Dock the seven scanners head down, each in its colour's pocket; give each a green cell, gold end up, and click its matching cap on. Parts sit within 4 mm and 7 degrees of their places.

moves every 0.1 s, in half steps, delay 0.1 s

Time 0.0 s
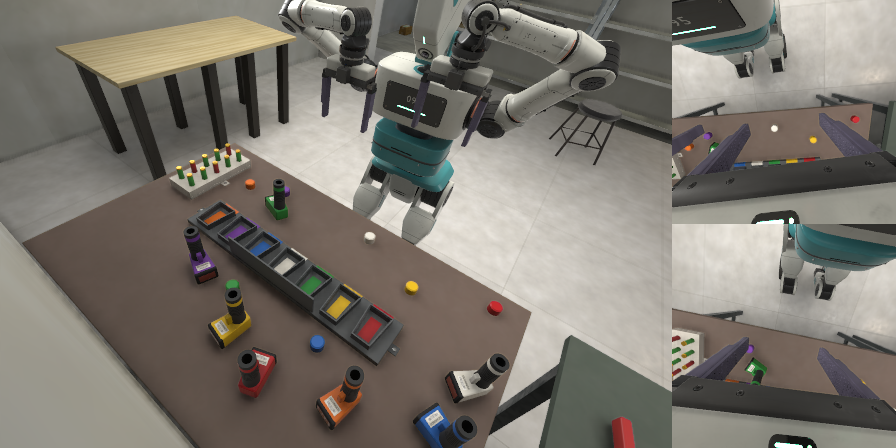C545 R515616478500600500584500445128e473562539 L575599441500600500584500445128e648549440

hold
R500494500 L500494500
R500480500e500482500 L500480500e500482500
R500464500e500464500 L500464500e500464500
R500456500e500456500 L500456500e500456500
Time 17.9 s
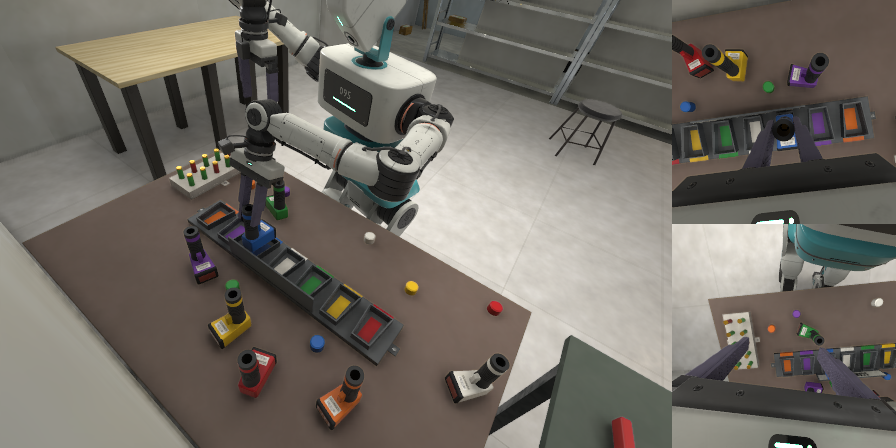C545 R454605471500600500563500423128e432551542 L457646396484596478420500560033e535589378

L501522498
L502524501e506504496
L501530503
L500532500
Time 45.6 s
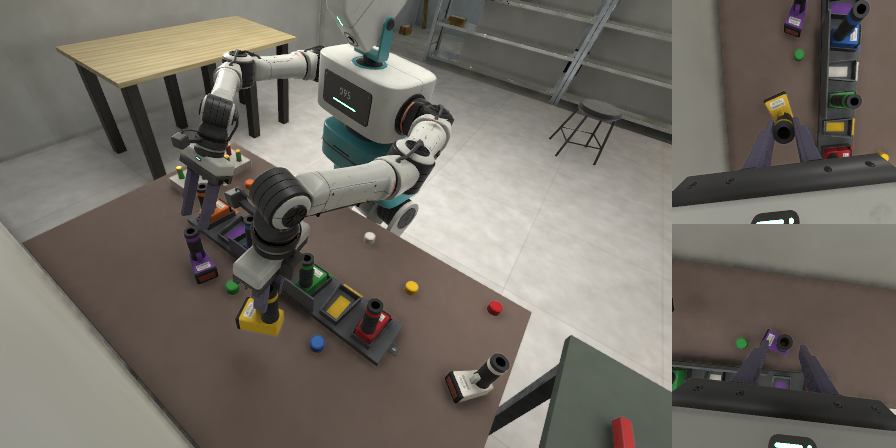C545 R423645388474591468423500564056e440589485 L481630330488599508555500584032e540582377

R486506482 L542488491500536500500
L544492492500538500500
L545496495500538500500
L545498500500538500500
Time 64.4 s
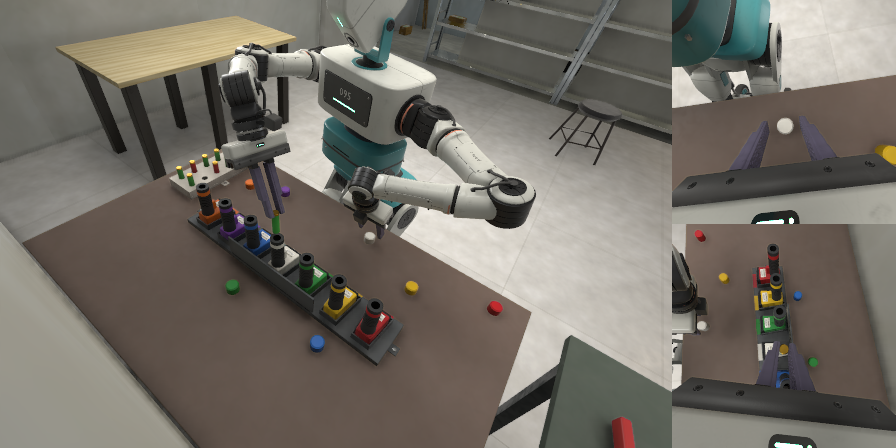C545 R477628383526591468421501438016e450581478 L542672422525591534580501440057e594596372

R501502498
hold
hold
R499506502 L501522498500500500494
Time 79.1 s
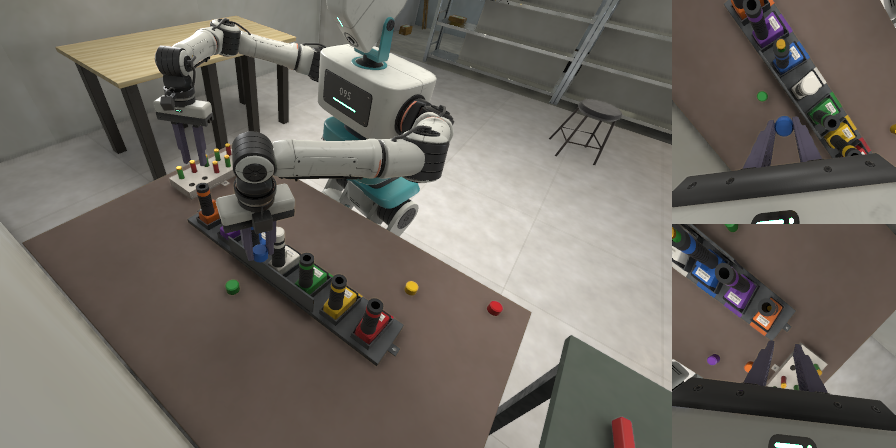C545 R407641449500600495402501520037e420580525 L467634366494599512589499546032e543575378

R434552568504538500500 L468492589499484502500e490478511
R436556567504538500500 L474512594502484501500
R436558567505538498500 L474522594502484501500
R437556565505536498500 L474522590502486501500
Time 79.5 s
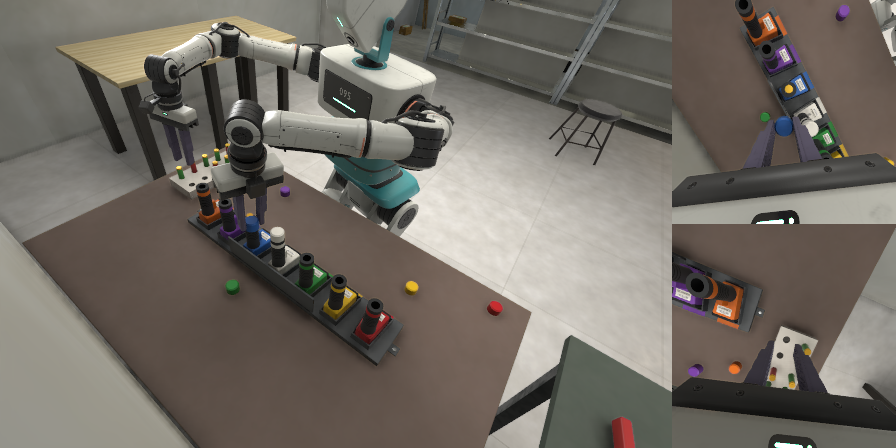C545 R394652462500600498410500544037e418584533 L461634384493599511583500556032e542571379

R449544551503528499500 L478518572502490501500
R465530534502518501500 L485514548502492501500
R482514518502510501500 L493508523
hold
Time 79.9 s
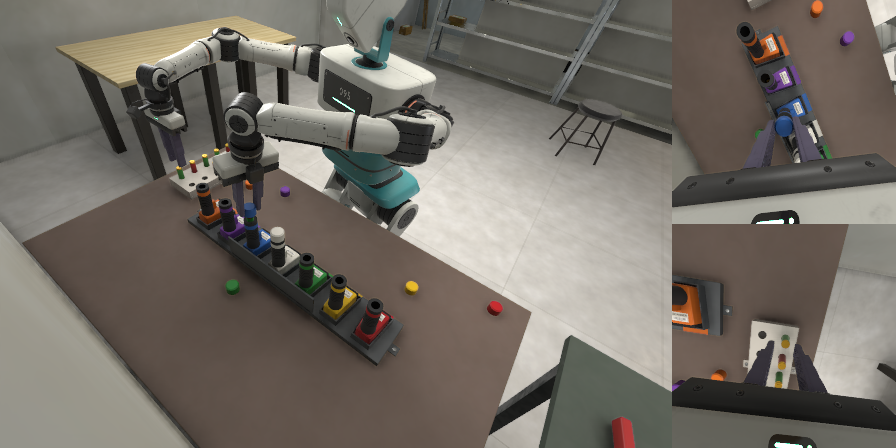C545 R384660472501600501420500560037e417589538 L457638398491599511579500562032e538571381

R500500500
hold
R501502498
R502518496499498502500e500500500 L501504498
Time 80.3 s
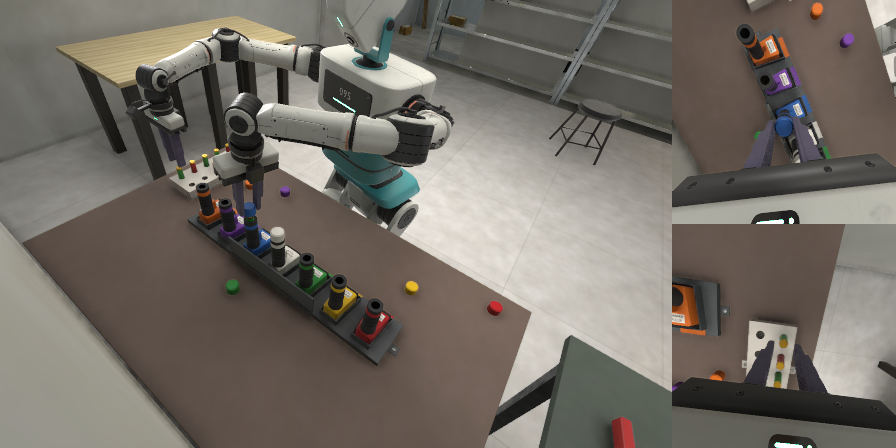C545 R384660472501600501421500561037e417589539 L457638398491599511579500562032e537571381

R500534496 L499510497
R499534497 L498518499498500499500
R500524500498500499500 L500524500
R500512500 L502524501
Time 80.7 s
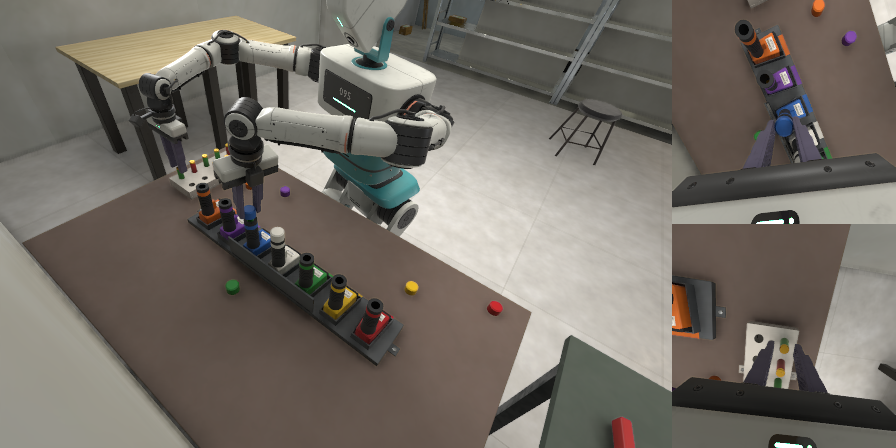C545 R384667471500600500420500560037e417591538 L457641398492599510579500562032e537573381

L500522500
L500526500
L501534498
L501536498
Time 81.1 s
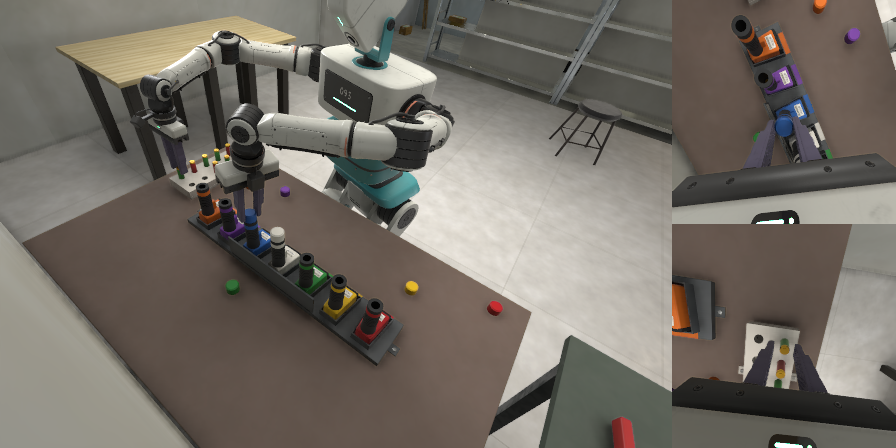C545 R384667471500600500420500560037e417591538 L457643398491599510579501562032e537574380

L501530498
L500504500e498494504
L500480500e501482507
L500474500
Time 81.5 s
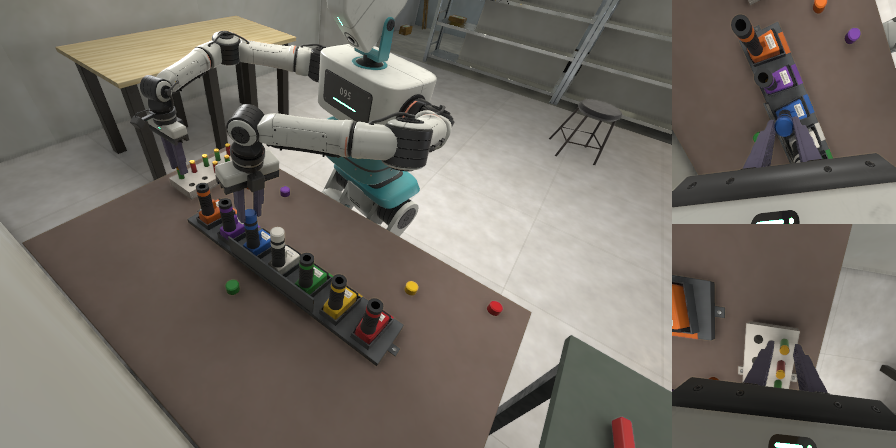C545 R384668471500600500420500560037e417591538 L457642398492599510579500562032e537572381

hold
hold
L500498500
hold
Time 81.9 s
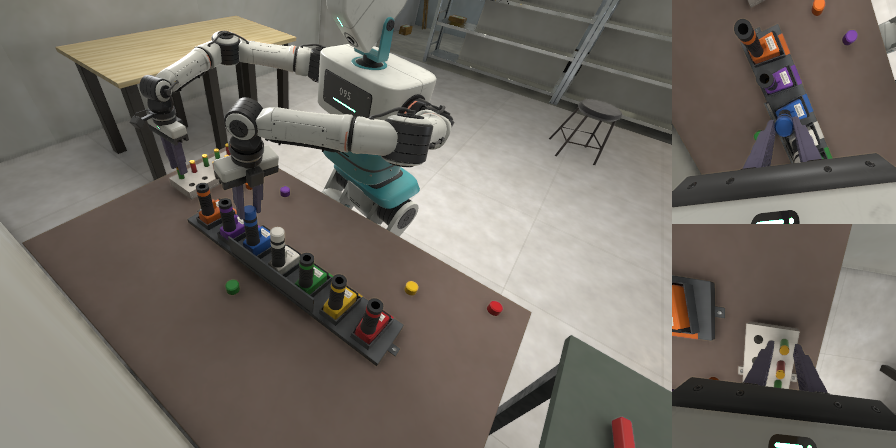C545 R384667471500600500420500560037e417591539 L457640398492599510579500562032e537571381

L500500500
L500512500
L500524500
L502518501
hold
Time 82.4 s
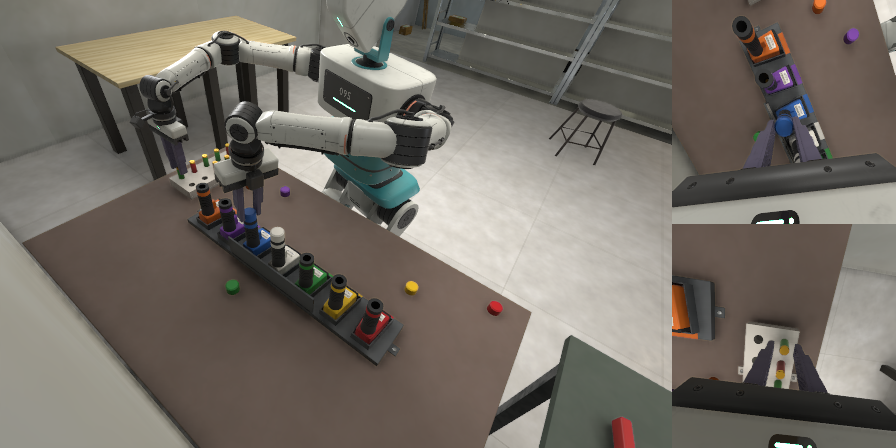C545 R384667471500600500420500560037e417591538 L457643398492599510579500562032e537573381

L500502500
hold
hold
hold
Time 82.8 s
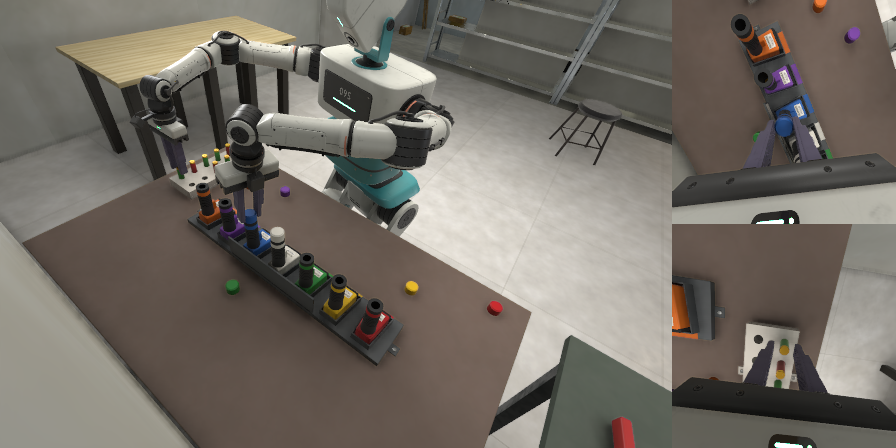C545 R384667471500600500420500560037e417591538 L457643398491599510579501562032e537573381

R500500500500500500464 L500502500500500500518
hold
hold
hold
hold
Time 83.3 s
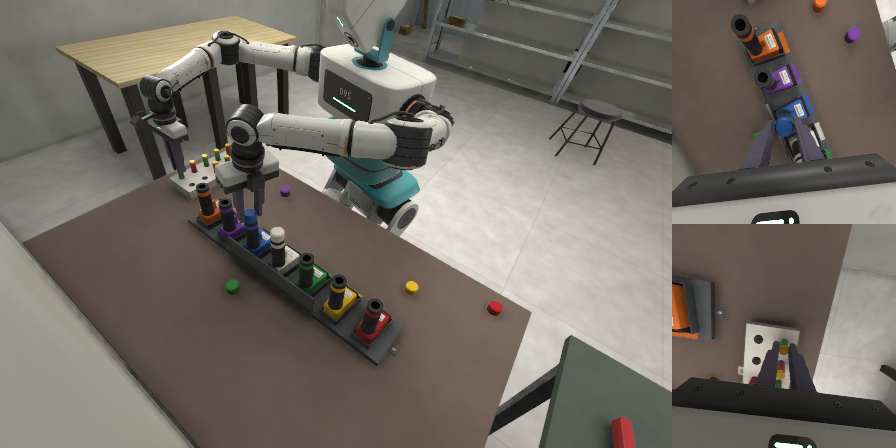C545 R384667471500600500420500560017e417591539 L457643398491599510579501562047e537573381

hold
R500482500 L500484500
R500448500 L500456500
R506434492 L501444525505500503500
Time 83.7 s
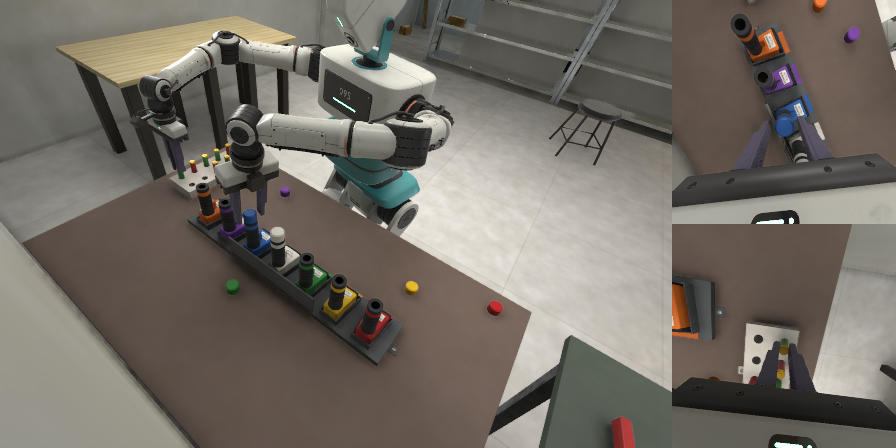C545 R384665471500600500420500560017e417589539 L457641398491599510579501562050e537571381

R518450477 L501454567512500508500
R532462458502500501500 L500464596516500512500
R543454443 L501466607520500514500
R551446436 L501470612520500514500e513488500
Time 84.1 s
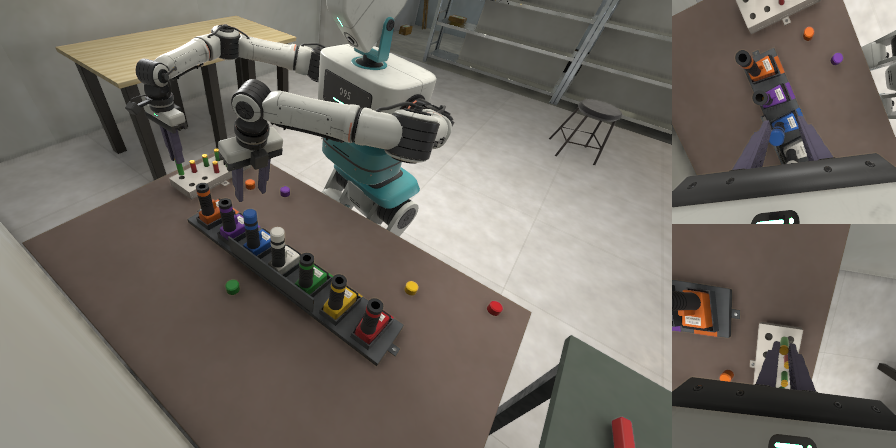C545 R388654466500600500420500560017e418586535 L457632410486597517579500562050e539569381

R552446434 L499476615520500514500
R552448434 L501484616520500514500
R552446434 L501492616522500515500
R552446434e524468441 L501498616522500515500
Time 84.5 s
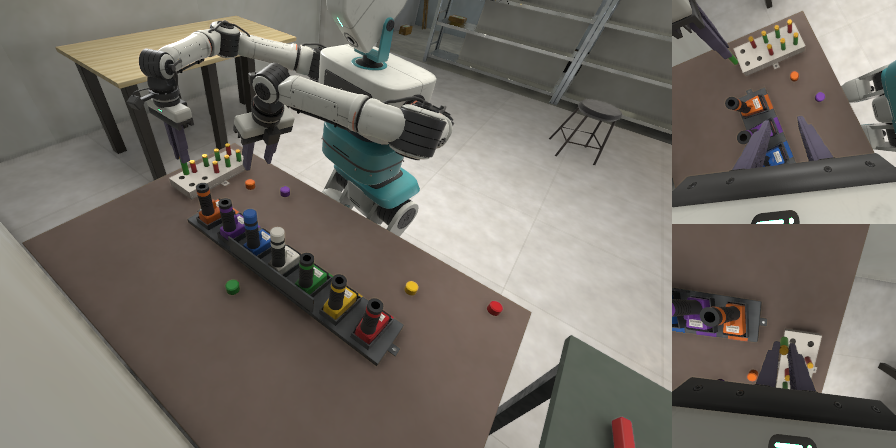C545 R400641450500600500420499560017e421579521 L457626438474591532579500562050e541567381

R551446431e530466439 L501498616521500517500
R553454432 L501502616521500517500
R556466427 L499506615519502516500
R550482433 L500510600518502513500
